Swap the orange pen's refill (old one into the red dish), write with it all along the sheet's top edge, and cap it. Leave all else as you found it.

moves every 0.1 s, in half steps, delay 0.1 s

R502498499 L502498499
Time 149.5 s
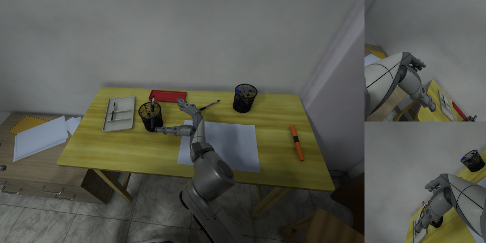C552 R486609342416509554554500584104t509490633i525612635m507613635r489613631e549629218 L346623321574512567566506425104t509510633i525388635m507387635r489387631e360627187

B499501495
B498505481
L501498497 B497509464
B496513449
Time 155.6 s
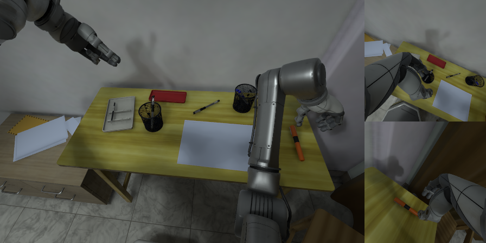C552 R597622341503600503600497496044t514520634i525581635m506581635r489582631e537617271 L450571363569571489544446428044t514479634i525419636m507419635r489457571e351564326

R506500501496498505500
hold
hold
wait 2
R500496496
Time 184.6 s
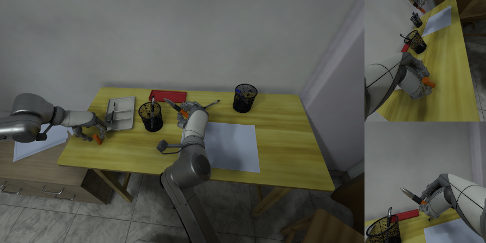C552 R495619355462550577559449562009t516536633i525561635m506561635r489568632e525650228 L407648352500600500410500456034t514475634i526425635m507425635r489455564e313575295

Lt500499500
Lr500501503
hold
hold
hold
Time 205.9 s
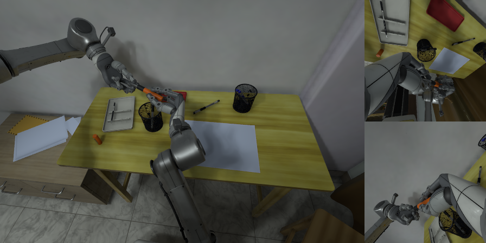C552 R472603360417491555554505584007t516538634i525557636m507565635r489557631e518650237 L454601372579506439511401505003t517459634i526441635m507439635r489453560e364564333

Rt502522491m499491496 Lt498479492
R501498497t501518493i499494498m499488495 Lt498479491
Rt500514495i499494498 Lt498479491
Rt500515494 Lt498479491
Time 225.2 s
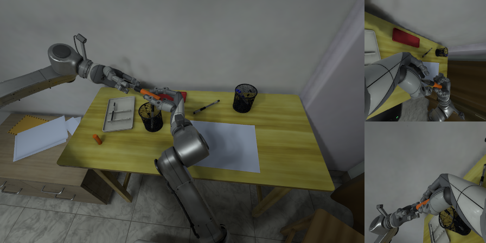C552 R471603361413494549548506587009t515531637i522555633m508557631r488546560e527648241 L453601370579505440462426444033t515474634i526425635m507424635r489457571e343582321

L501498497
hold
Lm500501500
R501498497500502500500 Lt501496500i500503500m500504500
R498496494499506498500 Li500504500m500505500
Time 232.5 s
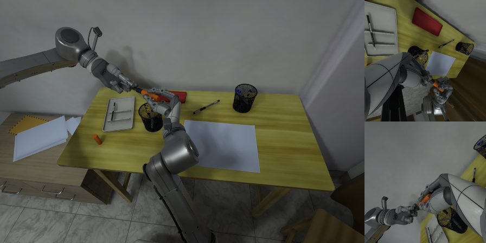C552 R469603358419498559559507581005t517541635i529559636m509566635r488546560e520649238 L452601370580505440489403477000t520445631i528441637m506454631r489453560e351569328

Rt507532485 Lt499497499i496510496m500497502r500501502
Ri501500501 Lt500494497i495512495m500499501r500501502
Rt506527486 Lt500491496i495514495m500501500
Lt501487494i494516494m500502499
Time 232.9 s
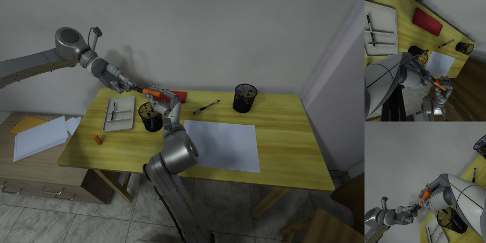C552 R469603358419498559559507581006t518547633i532568638m510571637r488546560e520650238 L452601370580505440489403477000t520444631i528440637m506454631r489454562e351569328

Rt499495501 Lt501485492i494518493m500503498
Rt499493501 Lt500490496i495515494m500500499r500500501
Rt499493500 Lt499498499i496512496m500496502r500499497
Rt501504497m498489495 Lt500502500i497509497m500495503r500499497
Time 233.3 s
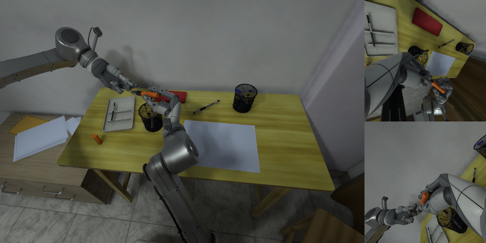C552 R469603358419498559558507581012t516535636i531565638m509561633r488546560e520649238 L452601370580505440489403477000t520444631i528441637m506455630r489455563e351569328

Rt503516494 Lt499504500i497508498m500495504
Rt505527492 Lt499504500i497507498m500495503r500499498
Lt499507501i498504499m500494503
Lt499506501i500501500m500494503r499500500
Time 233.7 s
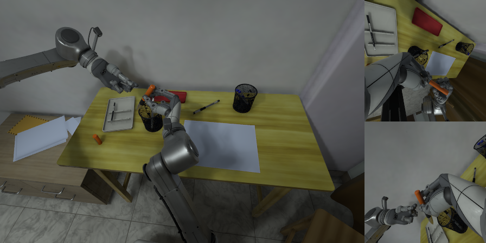C552 R469603358419498559558507581010t517538634i532567639m509562634r488546560e520649238 L452601370580505440489403477000t519448631i528442637m506452632r489453559e351569328

Rt504519494i498496499m498488494 L495498503t498512502i502493502m501488504r500502504
Rt503517494i498495499 L487498509t496523502i501486502m501480503r500501507
L473496517t495528501i499481500m500478502r500501508
L462494527t497519500i499488498m500482500r500501506
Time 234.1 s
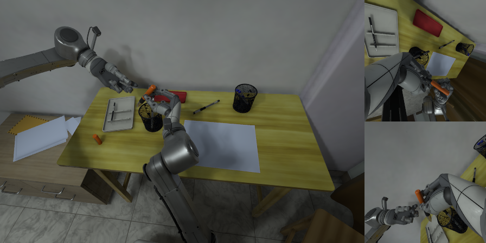C552 R469603358419498559558507581009t517540634i532567638m510563635r488546560e520649238 L450601372580505440489403477013t516465633i529434639m507436636r489454564e351569328

L453494535t499509500i499488498r500501505
L449494535t500502501i499495499r500502504
R501498497498500501500e509498506 L451498527502496499500
R500500496496500500500e518496510 L458502513502490496500t500499501i499501499
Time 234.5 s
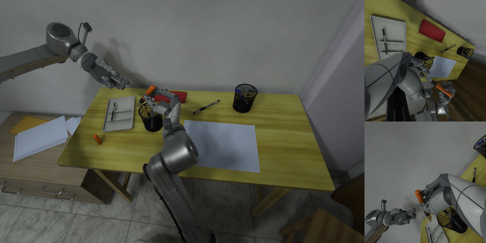C552 R469603358419498559558507581009t517540634i532567638m511563635r488546560e520649238 L440600379580505440489403477041t514479633i527421637m506422636r489456571e351568328

R498500494494498502500e522492512 L469510492505482492500
R496500493489498502500e523492514 L479516471506476491500t500499500
R494502490485498503500e521492518 L486520452508470490500t500498501
R494504490482498505500e516492518 L490524444507466488500i499500500
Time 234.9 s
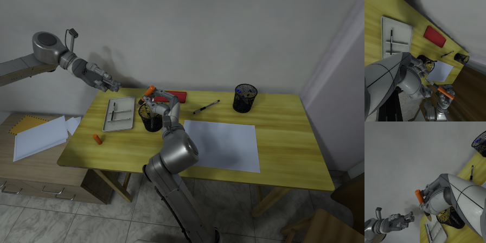C552 R468603357418501558558513581009t517540634i532567638m511563635r488546560e524648240 L434603377588503452488405472039t514478634i526422636m506422636r489457572e340571322

R492504491480498506500 L494524442507466486500t500499500
R491506489478496507500 L494524442507466486500
R491508489475496506500 L495526441507466486500
R491506489475496506500 L495526441509466487500
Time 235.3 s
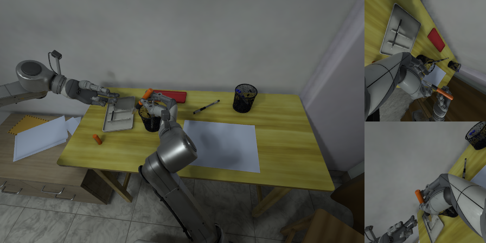C552 R466605356417506556555528579009t517540634i532567638m511563635r488546560e526647243 L433608366597496476487408463038t514476634i525422636m506422636r489457572e323576307

R491504489477496505500 L495526441509466487500
R491504489477496505500 L495526441507466486500
R491506489477496505500e506490527 L496526443507466486500
R491506489477496505500e504490528 L496526443507466486500
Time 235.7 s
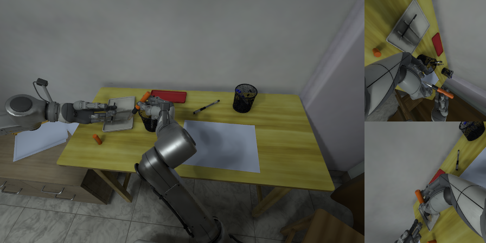C552 R464607353415511552551544574009t517540634i532567638m511563635r488546560e526646247 L431614355599487501489412454038t514476634i525422636m506422636r489457572e312581292

R491506489476498503500e501490528 L499526443507466486500
R491504489477498505500 L499526443507466486500
R492504491477496505500 L499524443509466487500
R492506491475496506500 L499524443509466487500e507558460
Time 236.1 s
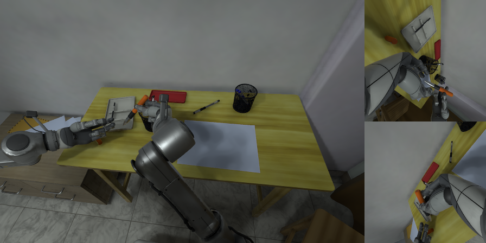C552 R461609351414516548548558566009t517540634i532567638m511563635r488546560e527644252 L430619344594476524493416447038t514476634i525422636m506422636r489457572e308588281

R492506491477496505500 L499526443507464486500e512576449
R491506489477496505500 L499526443507464486500e520586442
R491506489477496505500 L502526444509466487500
R491506489477496505500e508486528 L502526444509466487500
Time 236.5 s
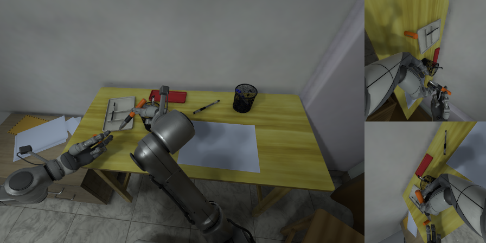C552 R459610349412520542543571556009t517540634i532567638m511563635r488546560e525642257 L429624333582466546499419441038t514476634i525422636m506422636r489457572e310602271

R492506491477496505500e516484528 L502524451507470488500
R493504493480498506500e519482526 L502518458505474490500
R494504494483498504500e512486519 L500512471505482492500
R496502493489498502500e504492514 L503506482504488495500
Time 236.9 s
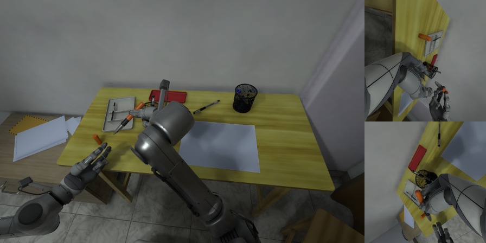C552 R457612348410523537539580545009t517540634i532567638m511563635r488546560e527640262 L429629324568458560506422438038t514476634i525422636m506422636r489457572e317619258

R498500494494498502500e500496507 L502502492
R500500496496498500500
hold
R502500499498500501500
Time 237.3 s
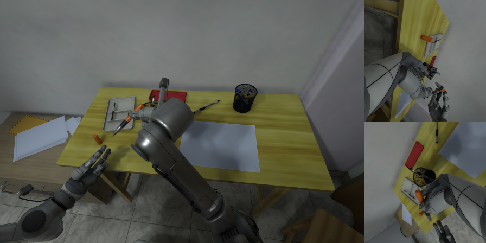C552 R456613347409524535538583541009t517540634i532567638m511563635r488546560e528639264 L428629323565456562507422437038t514476634i525422636m506422636r489457572e320622254

hold
hold
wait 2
L505496504500502500500t500498500i500504500m500502500
L508494512500504500500t501496500i500507500m500505500
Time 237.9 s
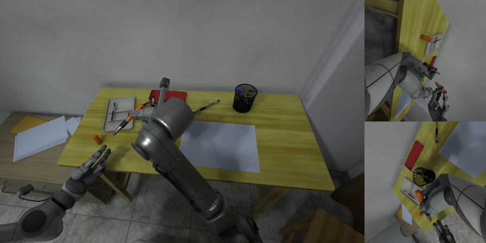C552 R456613347409524535537583541009t517540634i532567638m511563635r488546560e528639264 L429629323566456562507422437038t514476634i525422636m506422636r489457572e320622255

L512490523500508500500t501496500m500505500
L518486531500510500500t501496500
L520484535498510501500t500492499i500505499m500504499r500499499
L520484535498510501500t500501500i500500499m500501500
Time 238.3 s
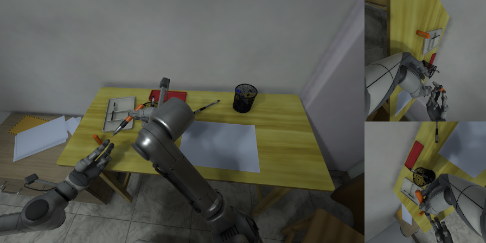C552 R456613347409524535537583541009t517540634i532567638m511563635r488546560e528639264 L432627329569456558503422437027t515471634i525429636m506428635r489457572e320621260

L521484529500508500500t500499500i500500499m500501500
L522484524500506500500t500502500i500497500m500499500r500500501
L525484520
L525484517
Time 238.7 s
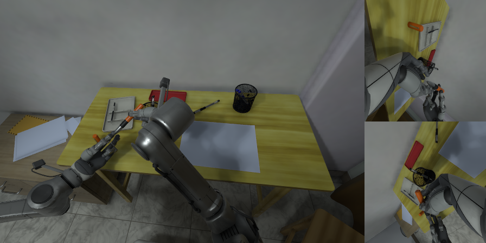C552 R456613347409524535537583541009t517540634i532567638m511563635r488546560e528639264 L436624335572456554500422437025t515470634i525429635m506429635r489456571e322620267

L523486514
L520486513
L515488509
L510492505
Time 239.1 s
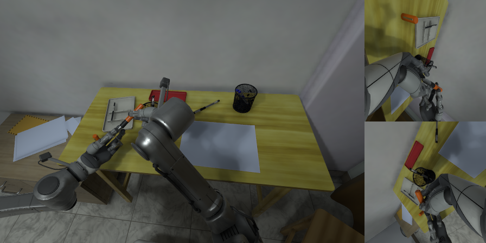C552 R456613347409524535537583541009t517540634i532567638m511563635r488546560e528639264 L441622339572456554500422437026t515470634i525428635m506428635r489456572e325621272

L506496501
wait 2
Lm500501500
Lt501496500i500504500m500504500
Lm500504500
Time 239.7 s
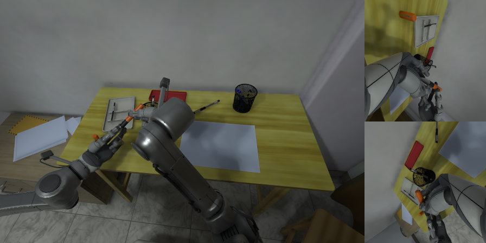C552 R456613347409524535537583541009t517540634i532567638m511563635r488546560e528639264 L442621339572457554500422438026t515470634i525428635m506428635r489456572e327621274

Li500504500m500504500
Lt500498500i500504500m500504500
Lt500498500i500504500m500504500
Lt500498501i500504500m500505500
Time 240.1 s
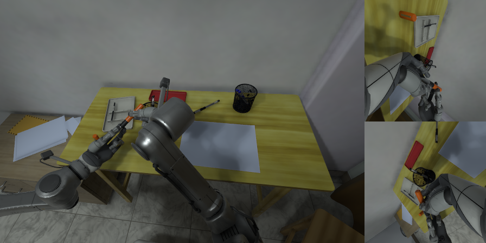C552 R456613347409524535537583541009t517540634i532567638m511563635r488546560e528639264 L442621339572457554500422438017t516466634i525433635m506434635r489456572e327621274

Lt500497500i500504500m500505500
Lt501497500i500504500m500505500
Lt501496500i500504500m500505500
Lt500501500i500504500m501500500
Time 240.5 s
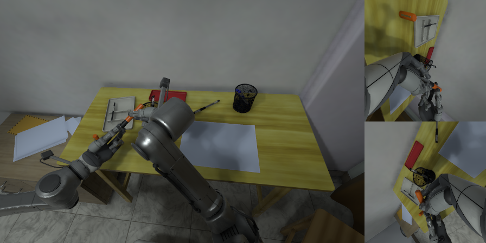C552 R456613347409524535537583541009t517540634i531567638m511563635r488546560e528639264 L442621339572457554500422438009t516464634i525438635m506439635r489456572e327621274

Li500505500
Lt501494498i500501499m500503498r500500499
Lt502486496i499502498m499507497r500500497
Lt502484496i499503498m499508497
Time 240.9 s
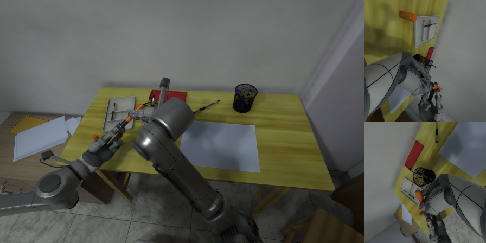C552 R456613347409524535537583541009t517540634i532567638m511563635r488546560e528639264 L442621339572457554500422438008t516465634i526442636m507440635r489456572e327621274

Lt501486496i499504498r500500497
Lt501488497m499510496r500500497
Lt501489496i499505498r500500497
Lt501488497r500500497
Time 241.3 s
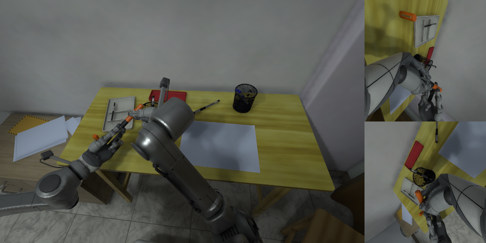C552 R456613347409524535537583541009t517540634i531566638m511563635r488546560e528639264 L442621339572457554500422438005t517462634i526441635m506440636r489456567e327621274

Lt501488496r500499497
Lt501488497r500499497
Lt501488496r500499497
Lt501488496r500499497
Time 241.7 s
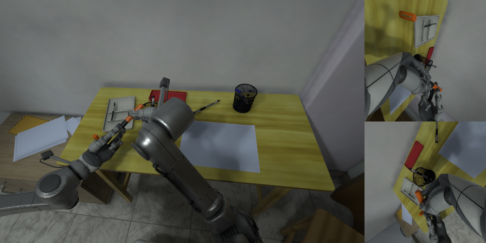C552 R456613347409524535537583541009t517540634i531566638m511563635r488546560e528639264 L442621339572457554500422438004t517462634i526442634m506440636r489455563e327621274

Lt501488496
Lt501488496r500499499
Lt500488496
Lt500488496
Lt500488496
Lt500488496
Rm498491496 Lt500488496m500509495
Rt502511497i500504501m498492497r500499501 Lt500488496
Rt498491502i500518501m500505500r500494513 Lt500488496
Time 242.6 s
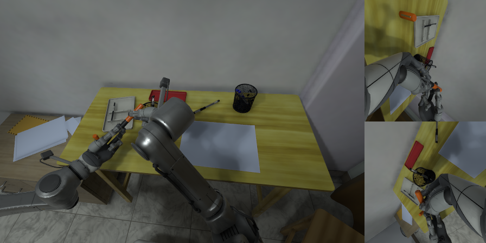C552 R456613347409524535537583541009t517540634i531566638m511564635r488546560e528639264 L442621339572457554500422438004t517461634i526442634m506440636r489454560e327621274

Rt495469503i497534499m499527503r500501545 Lt500488496
Rt494463501i497536497m498542502r500536567 Lt500488496
Rt495465497i496524497m496539500r497566553 Lt500489496
Rt497477496i496515497r499557524 Lt500489496
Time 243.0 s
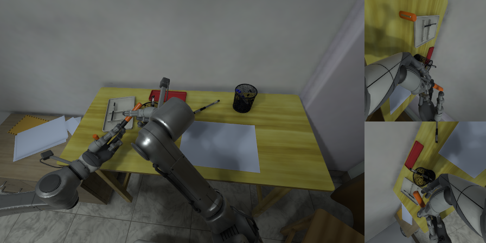C552 R456613347409524535537583541063t512513638i529596639m510590638r488548609e528639264 L442621339572457554500422438004t517461634i526442634m506440636r489454560e327621274

Ri497509497m498510498r502529502 Lt500489497
Rt499494498r502514498 Lt500489497
Rt500502500i500503499m499500499r501503498 Lt500488497i499504499
R507496496t501507501i500499499m500495500r500496499 Lt500488496
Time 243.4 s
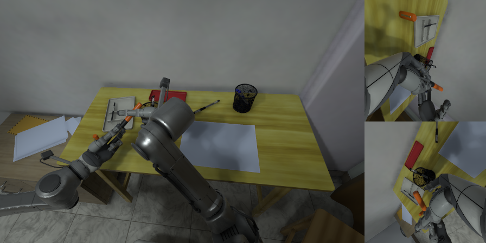C552 R456613347409524535537583541103t509491633i525608636m507613635r489607632e528639264 L442621339572457554500422438004t517462634i526442634m506441636r489454560e327621274

R515494493t502510501i500496499m500491500r500490500 Lt500488496
R527492487t502510500i500494499m500490500r500490500 Lt500488496
R539488482502500499500t502510500i500495498m500489500r500490500 Lt500488496i498505498
R540488481503496498500t502510500i500494499m500489500r500490500 L501498494498498501500t500488496m500510495
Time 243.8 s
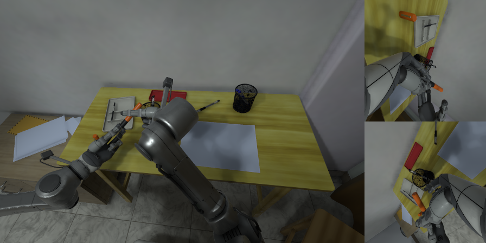C552 R459612346409524535537583541085t511501634i525602636m507604635r489599631e530639263 L442621339572457554500422438004t517461634i526441635m506440636r489454560e327621274

R537490483507490496500t502510500i500492500m500489500r500489500 L502500492497496502500t500487496
R523494488512482492500t502511500i500491500m500490500r500489500 L501502487495492503500t500487495
R511498491515478490500t502510500i500490500m500490500r500494500 L500504481493488504500t499487495
R498500494519474488500t501509500i500490500m500489500r500495500 L499508477492486505500t499487496
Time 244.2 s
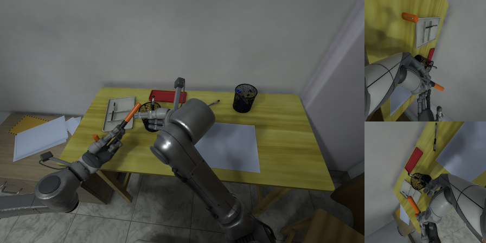C552 R466611343408525529537580548061t513514634i525593635m507590635r489585631e537638260 L442622338571459557503421439004t517461634i525441635m506440636r489454560e327622273

R494502494520470487500t500502500i500489500m500495500r500496500 L500508474490484506500t499489497i499504499m500509496
R492502495520470487500t500502500i500495500m500496500 L500508474490482506500t499489497
R492502495520470487500t500498500i500499500m500499500 L500508474490482506500t499487496i499505498m499510495
R492502495520470487500t501509498i500496499m500496499 L502508473490482506500t500485494i498506497m499511494
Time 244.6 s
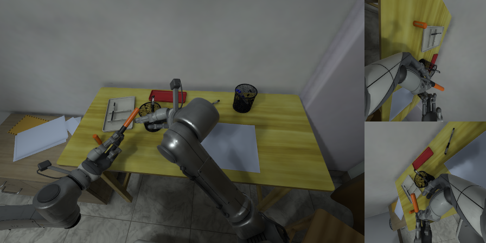C552 R465611341406531514532568566044t514521634i525581635m507581635r489580631e543635260 L441624334566467568513417446005t517462634i525441635m507440636r489454560e332627270

R491502494520470487500t500501500i500499500m500499500 L502508473490482506500t500483494i498507497m499512494
R491502494519470485500t500504500i500497500m500499500 L501506476490482506500t500483494
R490502495519470485500t501513498i500492499m500496500 L501506476488482508500t500484495
R491500497520470487500t500499500i500499500m500501500 L501508476488482508500t499484495
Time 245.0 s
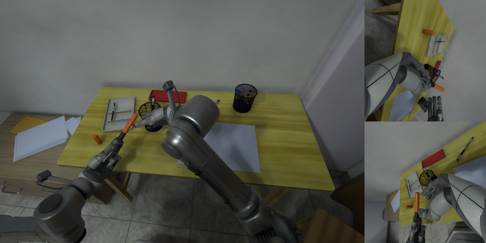C552 R463613340408540498522555581038t514524634i525579635m506578635r489579631e549631262 L440626329558476578524414455004t517461634i525441635m506441636r489454560e340635266

R490502495520470487500 L500508474490484506500t499484495
R491502494520470487500 L500508474490484506500t499484494
R490500495520472487500 L501508476490482506500t499484494
R490500495520472487500i500501500 L501508476490482506500t499484494
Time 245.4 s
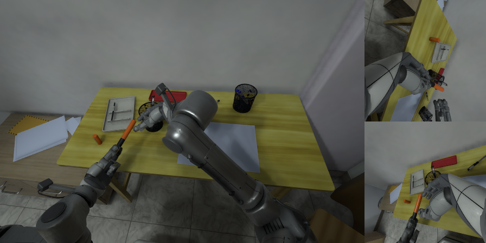C552 R461614338415550484507540591038t514524634i525578635m507579635r489579631e553626266 L440629324549486586534412466004t517461634i525441635m506441636r489454560e349641262

R488502493520470487500 L501508476490482506500t499484494
R488502493520470487500 L501508476490482506500t499484494
R488502493520470487500 L501506476490482506500t499484495
R488500493520470487500 L499508477490482506500t499484495e554522463
